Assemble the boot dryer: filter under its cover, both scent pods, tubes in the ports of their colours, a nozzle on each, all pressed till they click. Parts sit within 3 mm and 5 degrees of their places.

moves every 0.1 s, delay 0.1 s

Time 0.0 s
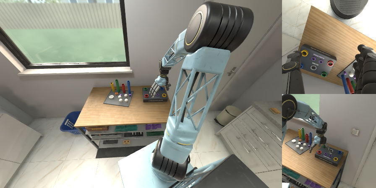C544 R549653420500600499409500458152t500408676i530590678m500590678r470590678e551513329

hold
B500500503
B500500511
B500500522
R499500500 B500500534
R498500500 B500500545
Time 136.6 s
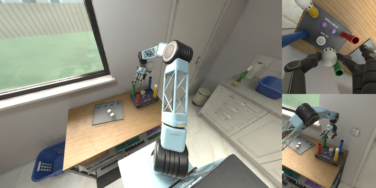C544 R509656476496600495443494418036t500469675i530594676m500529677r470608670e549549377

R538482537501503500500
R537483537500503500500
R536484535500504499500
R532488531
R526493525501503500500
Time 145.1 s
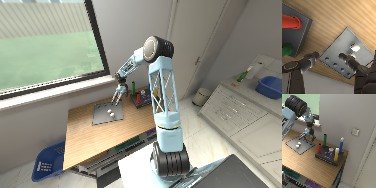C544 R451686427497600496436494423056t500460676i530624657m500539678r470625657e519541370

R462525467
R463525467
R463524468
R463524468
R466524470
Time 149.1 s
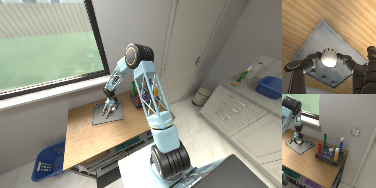C544 R433700408496600496437494422036t500469675i530608669m500529677r470609669e503546371

R537471522i500492505
R539474523i500492505r500494503
R539474524
R539475524r500495502
R539475523i500499500r500495502
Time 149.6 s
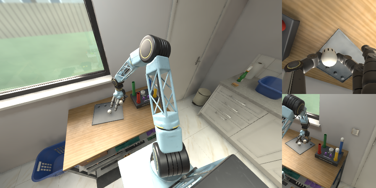C544 R453686420496600496437494423036t500469675i530598675m500529677r470600674e521538367

R539475523
R539475523r500496502
R539475523i500498501
R539475523
R540475524500501499500
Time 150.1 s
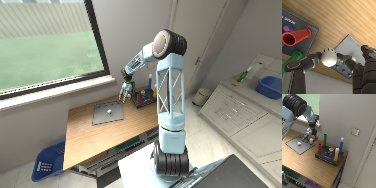C544 R474673432496600495437494423036t500469675i530597676m500529677r470595676e535533363

R539476524
R538478523
R534482520
R528488516
R517499510
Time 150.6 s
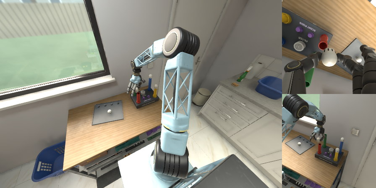C544 R493662443496600495436494423036t500469675i530596676m500529677r470594677e544532361

R508507505
R501507501
R499503500
hold
hold
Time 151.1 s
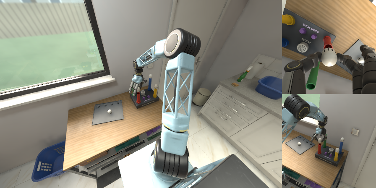C544 R495664444496600495436494423036t500469675i530596676m500529677r470594677e545533362

hold
R501502499
R501504499
R501506500
R501506500
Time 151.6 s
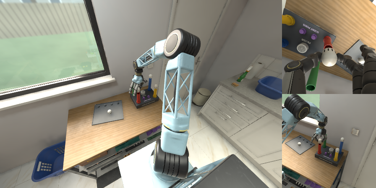C544 R495666444496600495436494423036t500469675i530596676m500529677r470594677e545533362

R501506499
R501505499
R501505499
R501505499
R501505499
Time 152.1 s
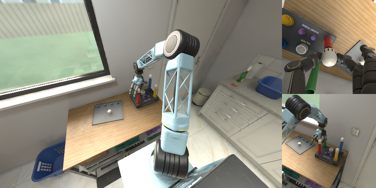C544 R495669443496600495436494423036t500469675i530596676m500529677r470594677e545534364

R500505499
R500505500
R500505500
R500505500
R500506500
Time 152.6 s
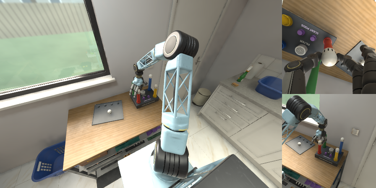C544 R495672443496600495436494423036t500469675i530596676m500529677r470594677e545535365

R500506500
R500506500
R500505500
R500505500
hold
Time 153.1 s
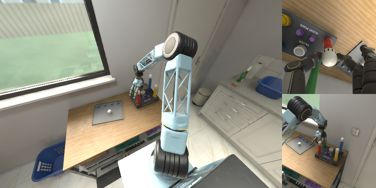C544 R495674443496600495436494423036t500469675i530596676m500529677r470594677e545536366

hold
R500507500
R500510500
R500512500
R501513500
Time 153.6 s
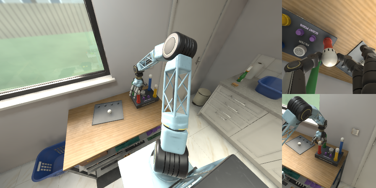C544 R495675444496600496436494423036t500470675i530596676m500529677r470594677e545537367

R501514500
hold
R500510499
R500505499
R500501499
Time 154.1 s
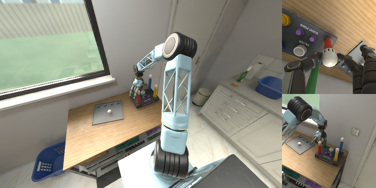C544 R495675443496600496436494423036t500470674i530596676m500530677r470594677e545537366

R500498499
R500497500
hold
hold
R501499500t500517494m500472490
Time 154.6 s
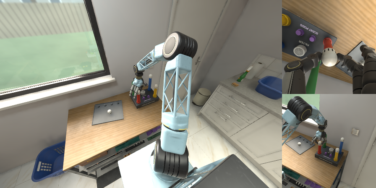C544 R495674443496600495436494423036t500470675i530596676m500529677r470594677e545536366

Rt500500499m500499500
Rt500499500m500500501
R500500500m500500499
Rt500499500m500500499
hold
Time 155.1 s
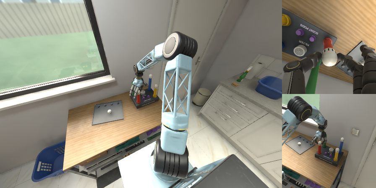C544 R495674443496600495436494423042t500467675i530596676m500532678r470594677e545536366

Rt500495500i500502499m500504500r500502499
R500496500t500492500i500515492m500507500r500516492
R500488500t500493501i500520488r500520489
R499477499i500520487m500503501r500518489
R495468499i500515489r500512491
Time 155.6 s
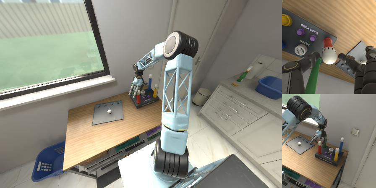C544 R495669443496600495436494423055t500460676i530614666m500539678r470612667e545534364

R484467499i500510492r500510492
R467475497r500509493
R453487495i500503497
R447503491i500502498
R449515487r500501498
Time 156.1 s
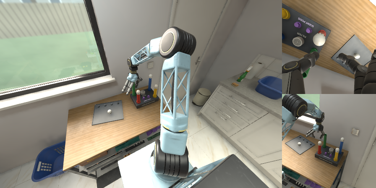C544 R478660441496600495436494423056t500459676i530622659m500538678r470623659e537532362

R452523484i500504497r500502498
R454527482r500503497
R456530482i500502498r500503497
R457531482r500505496
R458532481
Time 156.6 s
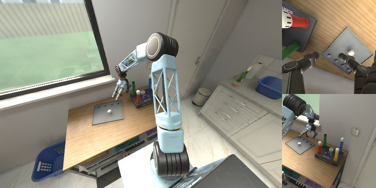C544 R453674432497600495436494423056t500459676i530625657m500538678r470622660e522539368

R458532481r500503497
R459532481
R459532481
R458531481
R459531481
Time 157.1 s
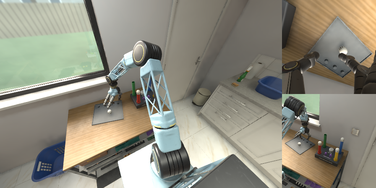C544 R431691422497600495436494423056t500459676i530625657m500538678r470625657e505548373

R459532481
R462531482
R468527485
R478523489
R489519495
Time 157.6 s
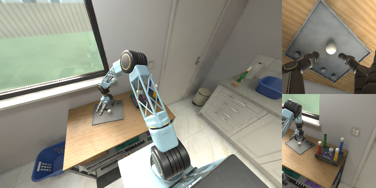C544 R413706414497600495436495423056t500459676i530625657m500538678r470625657e490559376

R497515499
R501508501
hold
hold
hold
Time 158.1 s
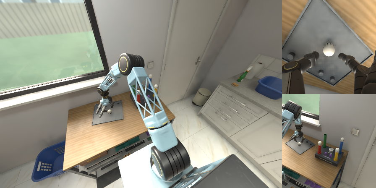C544 R413710414497600496436494423056t500459676i530625657m500538678r470625657e488561377

R500507499500499501500
R499515498
R500523499
R500525500
R500521500
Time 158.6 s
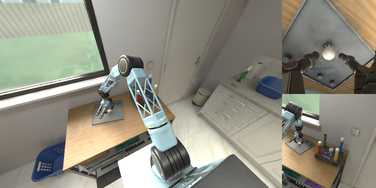C544 R413719414496600495437494423056t500459676i530625657m500538678r470625657e486566379

R499513500
R500506499
hold
hold
hold
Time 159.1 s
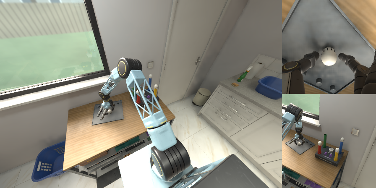C544 R412722414496600495437494423056t500459676i530625657m500538678r470625657e485568380

R500501501t500504500m500496500
R500502501t500505500m500494500
Rt500505500
Rt500505500m500494500
R501500500t500505500m500494500
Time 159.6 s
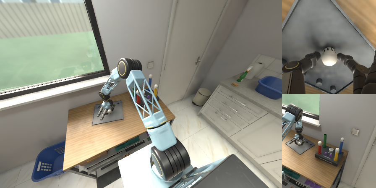C544 R412723414496600495437494423045t500464676i530625657m500532678r470625657e485569380

Rt500505500m500494500
Rt500501499m500498499
R500498500t500513496i500496503m500479493r500496503
R500490500t500526491i500493506m500461483r500493506
R500480500t500535485i500493506m500450473r500492506
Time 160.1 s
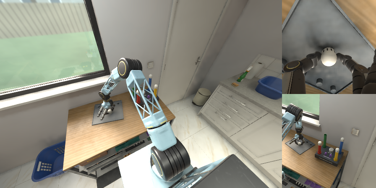C544 R412722414496600496437494423038t500467675i530621660m500528678r470621660e485568379

R501469501i500492506m500451474r500492506
R503461502t500535485i500492506m500450473r500492506
R506453506t500534486i500492506r500492505
R511449510i500492505r500492505
R517449515i500492505r500492505
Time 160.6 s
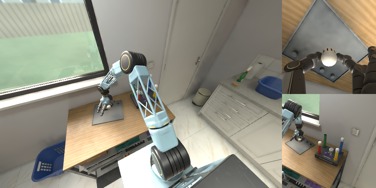C544 R415700416495600496437494422037t500469675i530610669m500528678r470609668e493555375

R522453520i500492505r500492505
R527459524i500492505r500492504
R531464528i500493504r500491504
R534468532
R536472533r500495503
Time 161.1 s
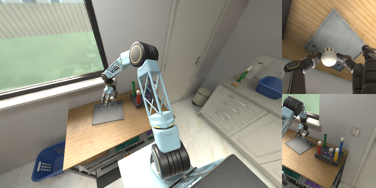C544 R429679429495600496437494422037t500469675i530599675m500528678r470597675e508546372

R537474533
R538475534
R538475534
R537476534e523500504
R537475534e522501504
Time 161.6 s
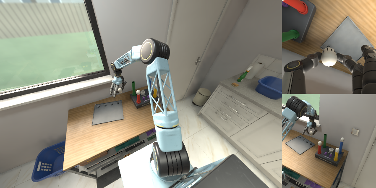C544 R449665447495600495437493423037t500469675i530598675m500528678r470594677e521544373

R538475533500501499500e519502503
R538475533e517502503
R537476533
R537476534
R536478533
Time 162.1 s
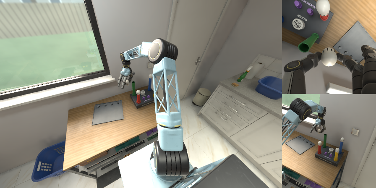C544 R469652464496600495437493423037t500469675i530598675m500528678r470594677e530545375

R532482529
R526488523
R517499515
R508507507
R502507502
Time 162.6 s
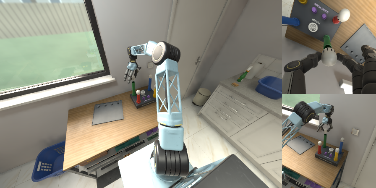C544 R481649475496600495436493423037t500469675i530598675m500528678r470594677e534549379

R500503500
hold
hold
hold
hold
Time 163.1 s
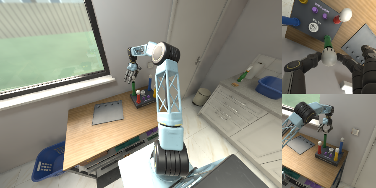C544 R481649475496600495436494423037t500469675i530598675m500528678r470594677e534550379

R499499500
hold
hold
hold
hold
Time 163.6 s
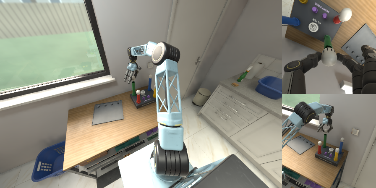C544 R481649475496600495436494423037t500469675i530598675m500528678r470594677e534550379

R499502500
R499504500
R499506499
R500506499
R500505499
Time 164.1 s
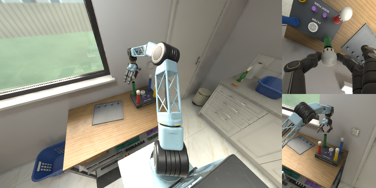C544 R480651475496600495436494423037t500469675i530598675m500528678r470594677e534550379

R500505500
R499506500
R499506499
R500505499
R500505500
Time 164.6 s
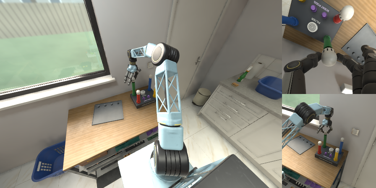C544 R480654475496600495436494423037t500469675i530598675m500528678r470594677e534551380

R500505500
R500505500
R500505500
R500505500
R500505500
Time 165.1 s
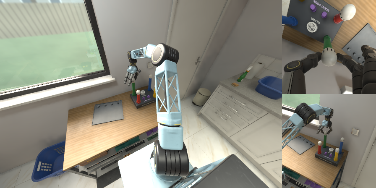C544 R480657475496600495436494423037t500469675i530598675m500528678r470594677e534552381

R500505500
R501505500
R500505500
R500503500
hold
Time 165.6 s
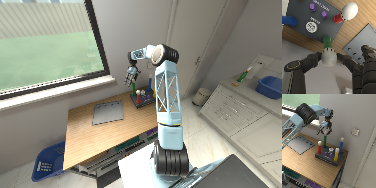C544 R480659475496600495436494423037t500469675i530598675m500528677r470594677e534553381

hold
R500506500
R500510500
R500512500
R500515500
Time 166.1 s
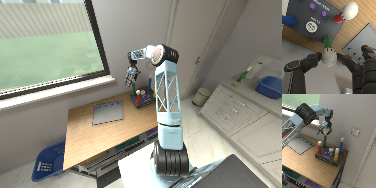C544 R480660475496600496436494423036t500469675i530598675m500529677r470594677e534553382

R500516500
hold
R500511499
R500507499
R500502500
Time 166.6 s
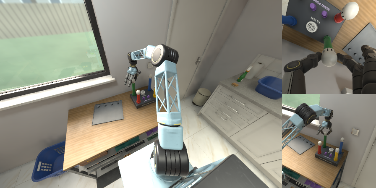C544 R480660475496600496436494423036t500469674i530598675m500529677r470594677e534553382

R500499500
R500498499
hold
hold
R500500500t500526491i500499500m500461483
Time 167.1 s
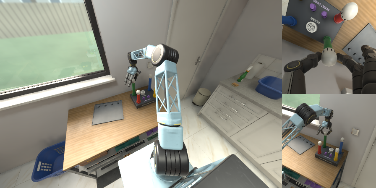C544 R480659475496600495436494423036t500469675i530598675m500528677r470594677e534552381

Rt500509498m500486496
Rt500499500i500501500m500499500
Ri500501500m500501500
R500501500t500499500
hold
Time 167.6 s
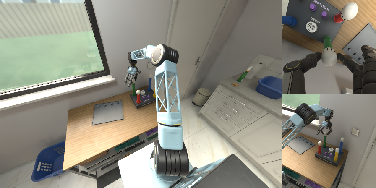C544 R480659475496600495436494423041t500466675i530599675m500531678r470594677e534553381

Rt500498500m500502500
Rt500493500i500508495m500507500r500510495
R500500500t500496500i500514492m500504500r500517491
R500493500t500495500i500515491m500504500r500517490
R500483499t500494500i500513491m500505500r500516489
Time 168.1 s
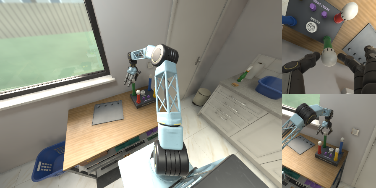C544 R480659475496600495436494423051t500462675i530611668m500536678r470608669e534552381

R502473499t500491500m500508500r500514490
R506466498t500489500i500505496m500510500r500511492
R519467496t500489500i500505496m500511500r500507495
R533471493i500505496
R545479491500500500500i500505496r500501499
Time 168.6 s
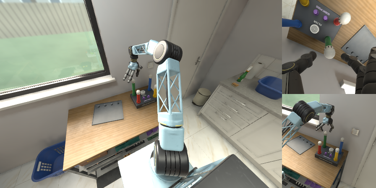C544 R488643473496600496436494423077t500449675i530619662m500549678r470623659e538545375

R549487490i500505495r500502498
R551494490
R551498490i500504496
R551499490i500503497r500503497
R551500489i500503497e526491485
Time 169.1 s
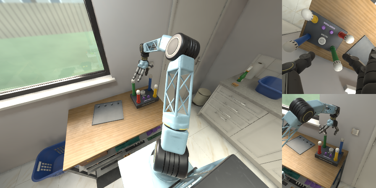C544 R514640468496600496437494423080t500447675i530620661m500550678r470623659e551537365

R551499490e526492485
R551500490i500503497
R544500491i500503497
R537500492i500503497
R527500494i500503497
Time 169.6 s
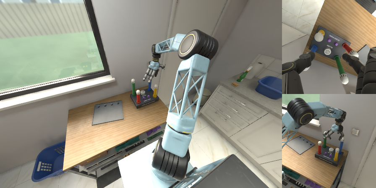C544 R538640463496600496437494423080t500447675i530617664m500550678r470622659e563533358

R520500496i500505496
R511500498
Ri500505496
Ri500505496
Ri500504496
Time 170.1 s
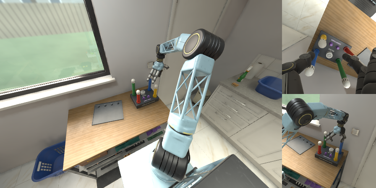C544 R544640461496600495436494423080t500447675i530621660m500550678r470622659e565533356

hold
Ri500504496
Ri500503497
hold
hold
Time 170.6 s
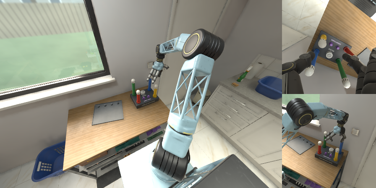C544 R544640461496600495436494423080t500447675i530620661m500550678r470622659e565533357

Ri500503497
hold
Ri500503497
Ri500503497
Ri500503497
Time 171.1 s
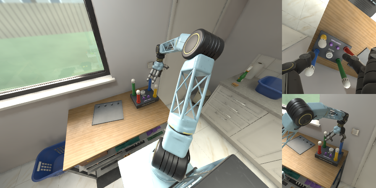C544 R544640461496600495436494423080t500447675i530618663m500550678r470622659e565533357

Ri500503497
Ri500503497
hold
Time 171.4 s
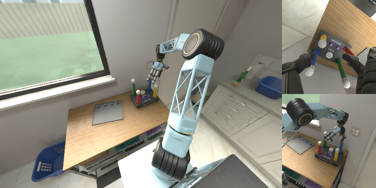C544 R544640461496600495436494423080t500447675i530616664m500550678r470622659e565533357

Ri500505496
Ri500506495
hold
Ri500505496
Ri500505496
Ri500505496
Ri500503497
hold
Ri500502498
done
